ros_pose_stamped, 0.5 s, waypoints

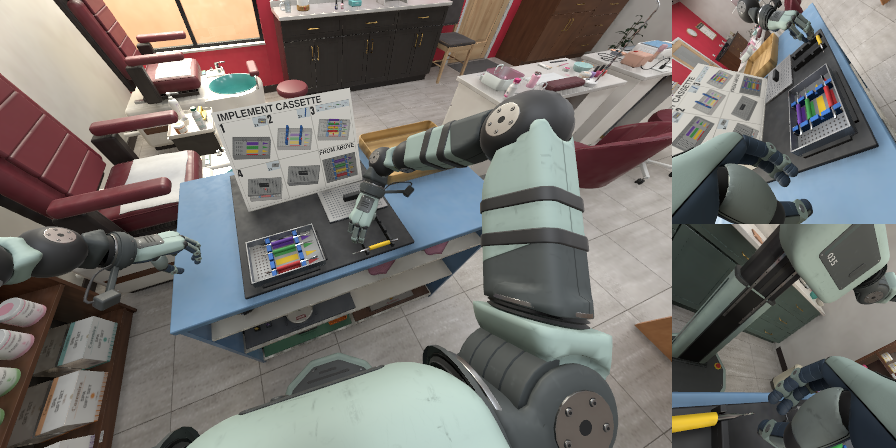R 429 -173 84, -11 12 -99, -72 67 16, 14, tips 12 25 105, 20 52 105, 5 53 105, -8 34 55. L 425 240 143, 0 0 -100, -58 82 0, 22, tips 12 -22 105, 20 -57 105, 6 -57 106, -8 -34 55. Base. Camera 126 -19 596, 57 -16 -81, -26 -96 0
right_pose: {position: {x: 0.4287, y: -0.1725, z: 0.0838}, orientation: {x: 0.397, y: -0.914, z: -0.076, w: 0.029}}
right_gripper: {position: 0.0145}
right_thumb: {thumb_x: 0.0123, thumb_y: 0.0254, thumb_z: 0.1046}
right_index: {index_x: 0.0199, index_y: 0.0524, index_z: 0.1050}
right_middle: {middle_x: 0.0049, middle_y: 0.0526, middle_z: 0.1053}
right_ring: {ring_x: -0.0084, ring_y: 0.0337, ring_z: 0.0552}
left_pose: {position: {x: 0.4252, y: 0.2399, z: 0.1428}, orientation: {x: -0.303, y: 0.953, z: 0.001, w: 0.001}}
left_gripper: {position: 0.0221}
left_thumb: {thumb_x: 0.0123, thumb_y: -0.0221, thumb_z: 0.1047}
left_index: {index_x: 0.0198, index_y: -0.0566, index_z: 0.1053}
left_middle: {middle_x: 0.0057, middle_y: -0.0570, middle_z: 0.1057}
left_ring: {ring_x: -0.0084, ring_y: -0.0338, ring_z: 0.0551}
base: {forward: 0.0000, left: 0.0000, turn_left: 0.000}

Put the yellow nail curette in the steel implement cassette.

right_pose: {position: {x: 0.4134, y: -0.2369, z: 0.0803}, orientation: {x: 0.691, y: -0.721, z: -0.044, w: 0.039}}
right_gripper: {position: 0.0148}
right_thumb: {thumb_x: 0.0116, thumb_y: 0.0248, thumb_z: 0.1047}
right_index: {index_x: 0.0206, index_y: 0.0532, index_z: 0.1059}
right_middle: {middle_x: 0.0049, middle_y: 0.0528, middle_z: 0.1053}
right_ring: {ring_x: -0.0083, ring_y: 0.0338, ring_z: 0.0549}
left_pose: {position: {x: 0.4250, y: 0.2407, z: 0.1427}, orientation: {x: -0.300, y: 0.954, z: 0.002, w: 0.004}}
left_gripper: {position: 0.0225}
left_thumb: {thumb_x: 0.0124, thumb_y: -0.0220, thumb_z: 0.1047}
left_index: {index_x: 0.0198, index_y: -0.0566, index_z: 0.1054}
left_ring: {ring_x: -0.0084, ring_y: -0.0338, ring_z: 0.0545}
base: {forward: 0.0000, left: -0.0004, turn_left: 0.000}
